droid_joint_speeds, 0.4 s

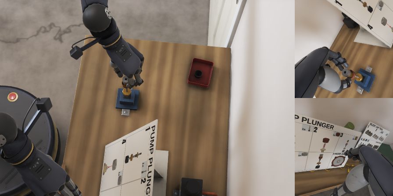R joints 97 14 -74 81 -120 93 -118, 622 -8 312, 0 0 -100, 100 0 0, 96, tips 15 -12 123, 21 106 124, 4 106 125, -13 107 122, -28 104 102. L joints 89 78 -91 118 63 -61 46, 510 342 152, -1 0 -100, -100 2 1, 26, tips 14 -27 124, 24 -67 125, 6 -68 125, -10 -40 65, -22 -39 59. Torso joints 720. Base. Camera 927 -73 1360, -25 31 -92, 77 64 1

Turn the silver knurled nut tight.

[0.00, 0.00, 0.00, 0.00, 0.00, 0.00, 0.00, 0.00, 0.000, 0.000, 0.000, 0.000, 0.000, 0.000, 0.000, 0.000, 0.000, 0.000, 0.000, 0.000, 0.000, 0.000, 0.000, -0.09, -0.59, 0.10, -0.04, -0.42, -1.47, 2.15, 0.79, 0.002, -0.006, 0.000, 0.000, 0.008, 0.000, 0.000, 0.009, 0.000, 0.000, 0.000, 0.000, 0.000, 0.000, 0.000, 0.000, 0.000, 0.000, 0.000]
